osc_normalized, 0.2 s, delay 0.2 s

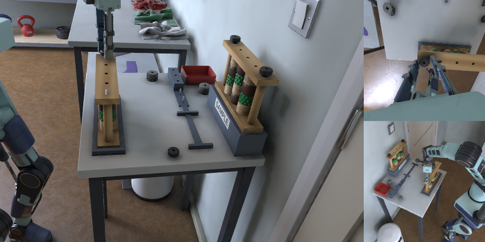R 387 165 190, 0 1 -100, 67 -74 -1, 39. Camera 726 -631 541, -9 82 -57, 98 19 11

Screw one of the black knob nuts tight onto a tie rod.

[0.001, 0.001, -0.002, 0.009, -0.008, 0.707, 0.43]
